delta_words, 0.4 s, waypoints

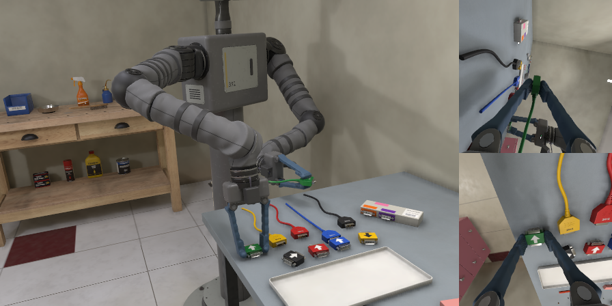R 27 474 795, 6 98 -17, 95 0 33, 39. L 193 406 1033, 55 1 -84, 0 -100 -1, 14. Camera 492, -2 29 96, 100 6 0

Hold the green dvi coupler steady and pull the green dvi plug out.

R right 0 tipaway 0 open 10 L right 1 tipaway 0 close 14
